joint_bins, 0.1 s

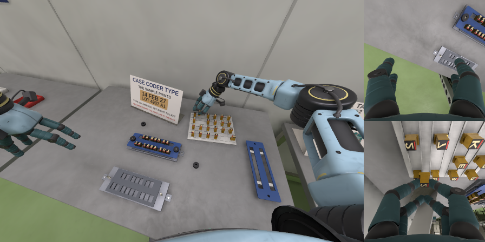R joints 94 40 -109 67 -57 58 35, 614 -183 81, 15 46 -88, -95 32 0, 10, tips 19 -13 130, 19 14 130, -19 5 130, -19 -5 130. L joints 123 80 -102 118 -75 106 -51, 382 340 236, 0 0 -100, 0 -100 0, 112, tips 19 66 131, 19 -66 131, -19 -66 131, -19 66 131. Torso joints 704. Base. Camera 132 -13 543, 66 -11 -74, -17 -99 0

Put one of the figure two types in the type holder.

133 128 124 146 120 119 148 0 128 128 128 128 128 128 128 128 128 128 128 128 128 128 128 128 128 128 128 255 128 128 128 128 128 128 128 128 128 128 128 128 128 128 128 128
